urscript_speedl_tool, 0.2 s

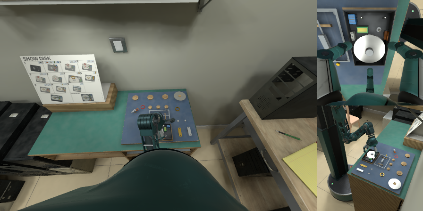R -16 653 285, 0 100 0, -46 0 -89, 97, tips 0 -57 152, 49 28 152, -49 28 152. Base. Head 7 54. Camera 1576, 0 81 59, 100 0 0

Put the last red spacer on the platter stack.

speedl(in_tool([-0.006, -0.001, -0.010, 0.00, 0.00, 0.00]), a=5)
rq_move(117)
set_thumb([0.000, 0.011, 0.000])
set_index([-0.034, -0.015, 0.000])
set_middle([0.033, -0.019, -0.005])
set_base([0.000, 0.000, 0.00])
set_head([0.00, 0.00])
